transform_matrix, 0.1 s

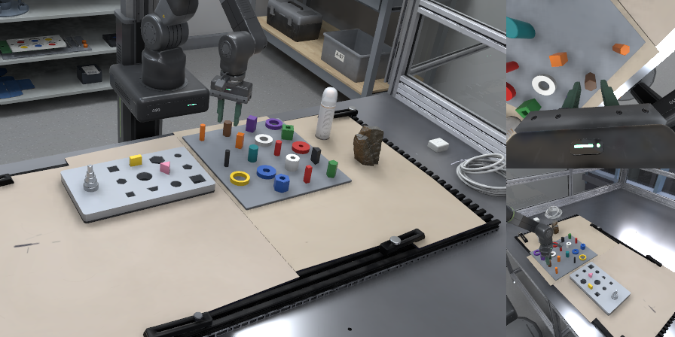R 472 29 894, 0 0 -100, -71 -70 0, 38. Base. Camera 1816 -758 1732, -70 47 -54, 49 86 10
matrix: 0.702 -0.712 -0.002 0.472 -0.712 -0.702 -0.004 0.029 0.001 0.004 -1.000 0.894; gripper: 0.038
base: 0.000 0.000 0.000

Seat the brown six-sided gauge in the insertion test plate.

matrix: 0.703 -0.711 -0.003 0.472 -0.711 -0.703 -0.001 0.029 -0.001 0.003 -1.000 0.881; gripper: 0.000
